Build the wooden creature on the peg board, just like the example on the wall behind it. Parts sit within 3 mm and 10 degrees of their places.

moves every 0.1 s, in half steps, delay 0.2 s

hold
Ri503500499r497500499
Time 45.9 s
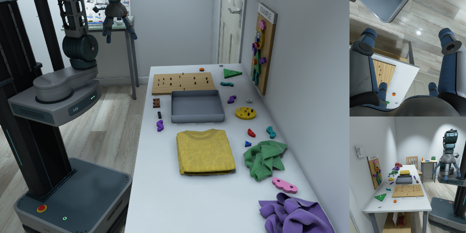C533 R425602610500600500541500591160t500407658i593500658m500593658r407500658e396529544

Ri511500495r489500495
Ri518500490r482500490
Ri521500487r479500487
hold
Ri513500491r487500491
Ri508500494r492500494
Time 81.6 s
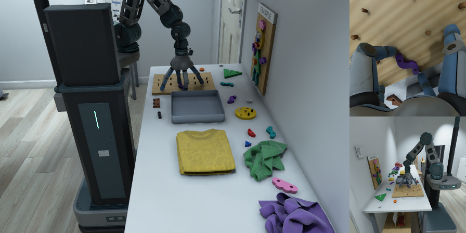C533 R504652561500600500527500404076t500453657i605500652m500548658r396500652e460534583

R520468504500486502500i507500494
R539472509500474502500i504500497r495500496
R559484513500456500500
R574492515500442500500r498500498
R578498515500434500500i501500499
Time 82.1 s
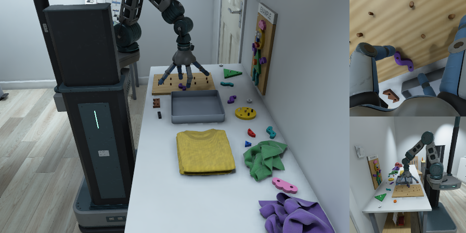C533 R509646562500600500537500407077t500452657i622500640m500548658r378500640e459533584

R578500515500430500500
R572500514502428500500
R572500514502426500500
R572500514500426498500
R570500514500428498500
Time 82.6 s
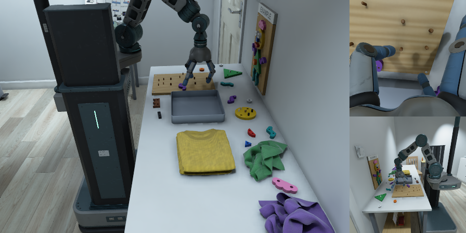C533 R528645566499600500583501444077t500452657i624500638m500548658r376500638e472537582

R572500514500428498500
R574500513500430500500
R574502515500434500500
R572504516502442498500
R563510512502454498500
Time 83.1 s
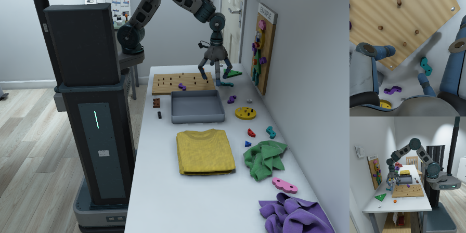C533 R547645570499600500600501507077t500452657i624500638m500548658r376500638e486544580

R549516510500466498500
R529520505500480498500
R512518503500490498500
hold
hold
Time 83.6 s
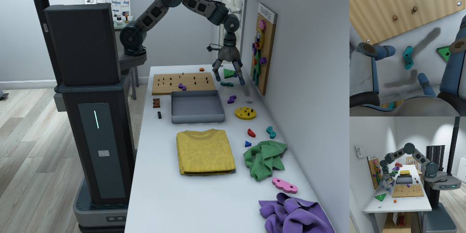C533 R561648573500600500590500544077t500452657i624500638m500548658r376500638e497551579

hold
Rm500499500
Rt500511501m500488500
hold
R498502500t500505500m500497500
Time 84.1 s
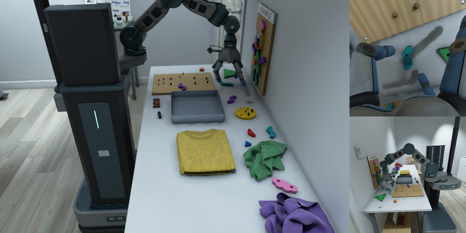C533 R562649573500600500589500546077t500452657i624500638m500548658r376500638e497552579

Rt500504498i499500501m500492498r502500502
R500500500t500502499i500500499m500498499r499500500
Rt500506499i499500501m500493498r501500501
Rt500507499i496500504m500491498r506500505
Rt500507498i493500506m500490497
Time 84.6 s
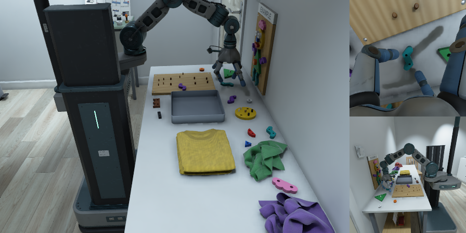C533 R562649573500600500589500546055t500462657i623500639m500536657r377500639e497552579

Rt500505499m500492498r507500505
Rt500496501i504500497m500506502r495500496
Rt500494502
R498502500r494500495
R498506502t500498501r498500498
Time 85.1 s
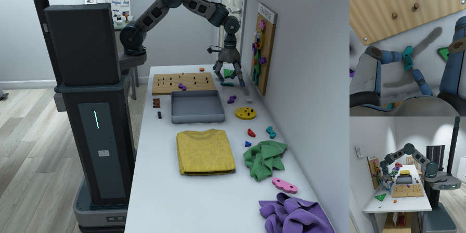C533 R562649573500600500589500546043t500468656i619500642m500530655r380500642e497552579

R498510502
R500516500
R500524500e507516505
R500524500
R500520502
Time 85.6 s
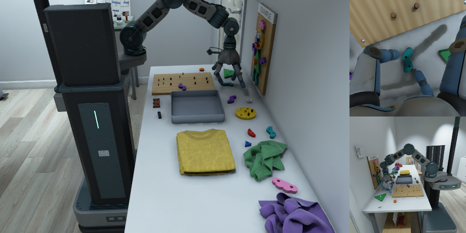C533 R561652573500600500589500546053t500464657i624500638m500536657r376500638e498552579

R500512498
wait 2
Rt500501500
Rt500505500m500496500
hold
Rt500505500m500496500
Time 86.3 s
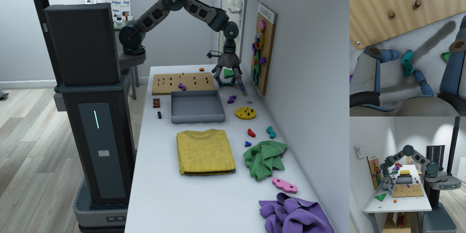C533 R561656573500600500589500546053t500464657i624500638m500536657r376500638e499555579

Rt500505500m500496500
Rt500505500m500496500
Rt500505500m500496500
Rt500501500m500499500
Rt500503498i499500501m500494497r501500501
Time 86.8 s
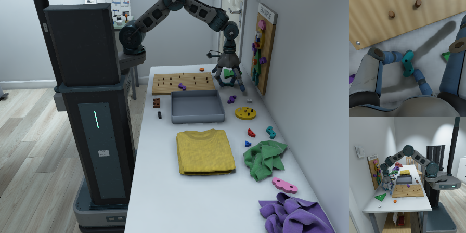C533 R561656573500600500589500546040t500471657i624500638m500531657r376500638e499555579

Rt500507497i496500504m500488495r506500505
Rt500509496i493500506m500484494r507500506
Ri493500506m500486494r507500505
Rt500509496i493500506r507500505
Ri493500505r507500505
Ri493500505r507500505
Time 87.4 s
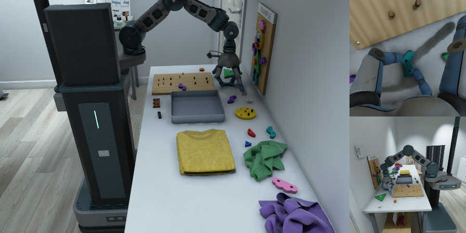C533 R561656573500600500589500546036t500473657i618500643m500528657r382500643e499555579

Ri494500504r507500505
Ri493500505m500486495r507500505
Ri493500504r507500504
R500494500i495500503r508500504
R498478500t500508497i499500500m500485494r507500504
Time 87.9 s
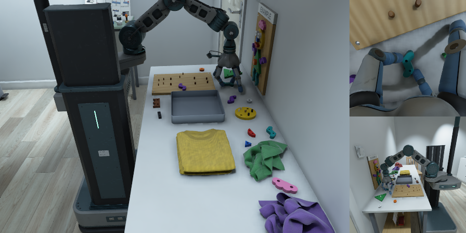C533 R561656573500600500589500546036t500474656i609500650m500529657r392500650e499555579

R492460501i498500501r506500503
R468452501500496502500i497500502
R442452499500490500500i495500502r503500501
R407464498500486500500
R381478499500482500500
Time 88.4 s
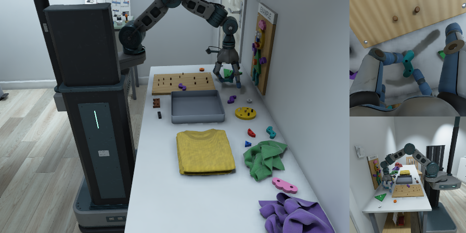C533 R559649573500600500589500546036t500474656i604500653m500529657r401500655e495551580

R367492500500478502500i497500501
R363498498500476502500
R363500498500476502500
R363500498498476502500
R363500500498476502500
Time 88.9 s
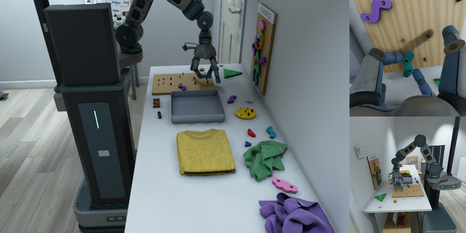C533 R529644573501600500579499561036t500474656i599500655m500529657r403500656e471536584

R365502500498476504500
R371502500500480504500e403490537
R381502499500482502500e409496540
R400506499500488502500e426498531
R425512497498492502500e453500516
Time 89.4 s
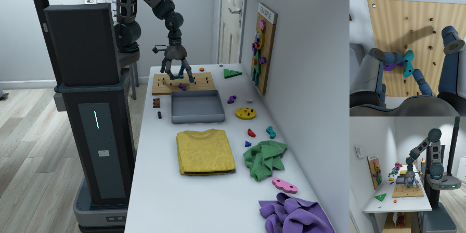C533 R495644572501600500565499576036t500474656i598500655m500529657r403500656e444530591

R460518498e482502504
R480518500500498502500e502502496
R494512501500498502500
R500504500
hold
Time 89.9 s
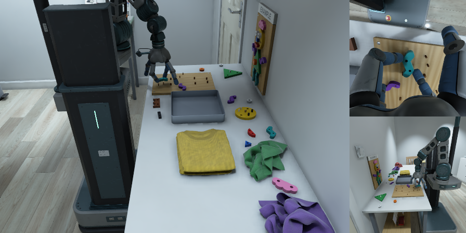C533 R478647572501600500560499580036t500474656i598500655m500529657r403500656e434530595

hold
hold
hold
R498502498
R498504496500496500500
R498508498
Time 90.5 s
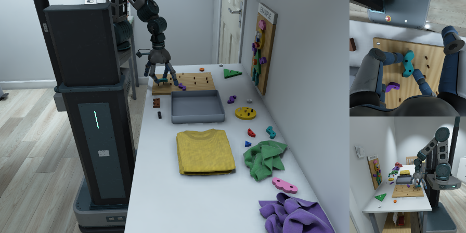C533 R478648572500600500559500581036t500474656i598500655m500529657r403500656e434530595

R500510500
R500510500
R500510500e501506492
R500512500e499508492
R498512500
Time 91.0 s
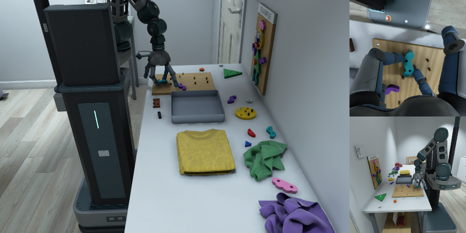C533 R477650572500600500558500582036t500474656i598500655m500529657r403500656e436530594

R500510500
R500506500
hold
hold
Rt500504498m500491496
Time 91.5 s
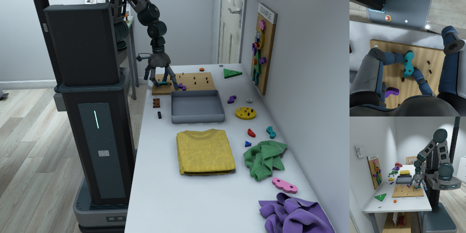C533 R477652572500600500558500582036t500474656i598500655m500529657r403500656e437531593

Rt500501500m500498500
Rt500498500m500502500
Rt500497500m500504500
Rt500493500i505500498m500506500r495500498
Rt500493500i515500492m500507500r486500493
Rt500494501i518500489m500507501r485500492
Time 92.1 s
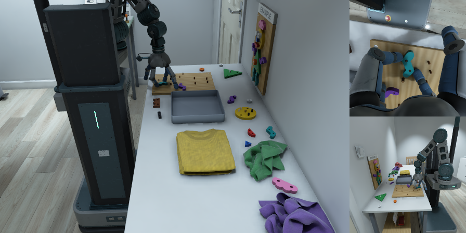C533 R477652572500600500558500582041t500471657i598500655m500531657r403500656e437531593

Ri516500489m500506501r483500489
R500494500i513500490r486500490
R500478500i509500492r488500490
R506458497i507500495m500499500e465498511
R517438492500502500500m500497500
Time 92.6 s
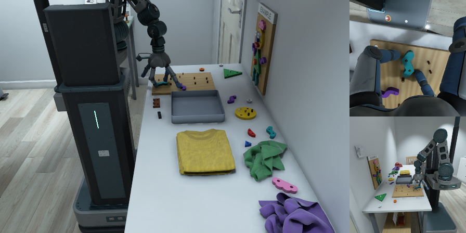C533 R477652572500600500558500582056t500464657i617500644m500539658r384500645e436531593

R537430487500506500500r498500498
R568440476500510500500
R591456468500512500500r499500499
R607472460500512500500
R615486458500514500500
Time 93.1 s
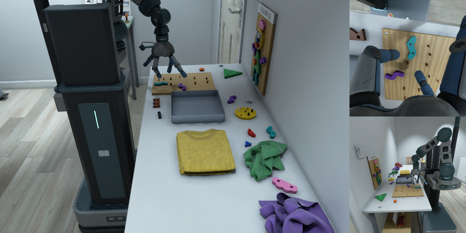C533 R485637569500600500561500579054t500464658i624500638m500537658r377500639e432530595

R619496457500514500500
R619500457500514500500
R617500457500514498500
R613502460500514498500
R607502462500512498500
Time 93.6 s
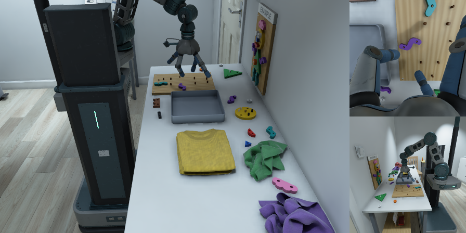C533 R514633559499600500570501571054t500464658i624500638m500536658r376500639e457536586

R595504467500510496500
R576510473500506496500
R551516481502504498500
R527520490
R510516495
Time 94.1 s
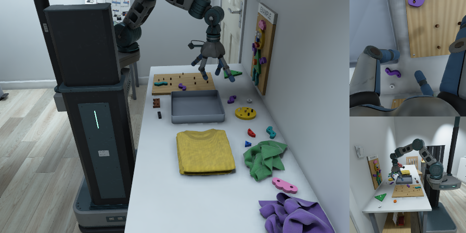C533 R540634549499600500577501564054t500464658i624500638m500536658r376500638e478545576

R502508500
hold
hold
hold
B499500500
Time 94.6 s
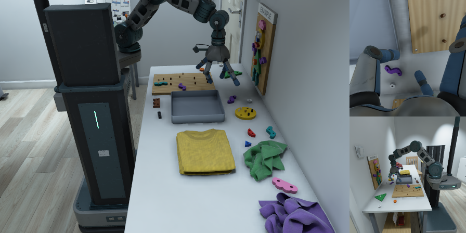C533 R544638548500600500578500563054t500464658i624500638m500536658r376500638e482547574

B493500500
B483500500
B473500501
B464500501
B456500502
B448500502
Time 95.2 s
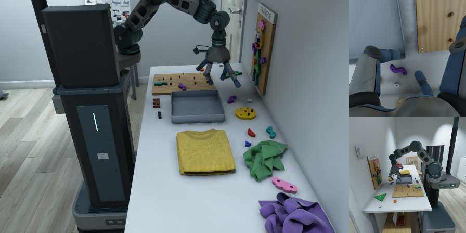C533 R544638542500600500577500563054t500464658i624500638m500536658r376500638e482547567

B442500502
B438500502
B434500502
B432500503
B432500503
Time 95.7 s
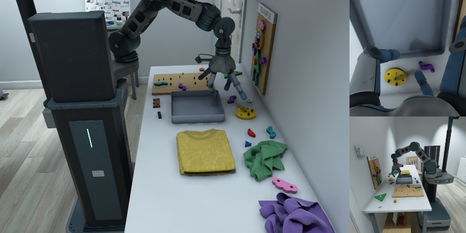C533 R545638514500600500577500564054t500464658i624500638m500536658r376500638e483547539

B433500503
B435500502
B439500502
B445500502
B451500502
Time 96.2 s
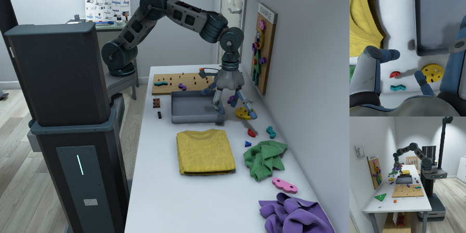C533 R546638478500600500577500564054t500464658i624500638m500536658r376500638e484547503

B459500501
B468500501
B477500501
B487500500
hold
